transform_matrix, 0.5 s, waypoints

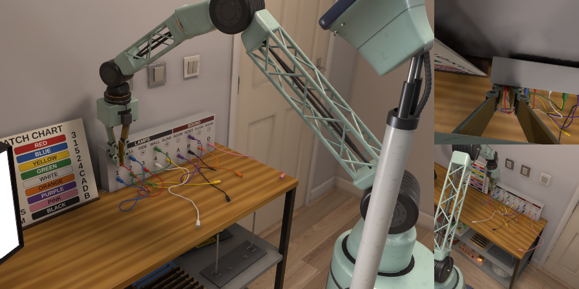R 901 280 138, 10 -1 -99, -1 -100 1, 13. Camera -284 1011 849, 62 -66 -43, -71 -70 4
matrix: 0.995 -0.010 0.100 0.901 -0.010 -1.000 -0.009 0.280 0.100 0.008 -0.995 0.138; gripper: 0.013

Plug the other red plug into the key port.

matrix: 0.992 -0.009 0.124 0.900 -0.009 -1.000 -0.005 0.280 0.124 0.003 -0.992 0.138; gripper: 0.000
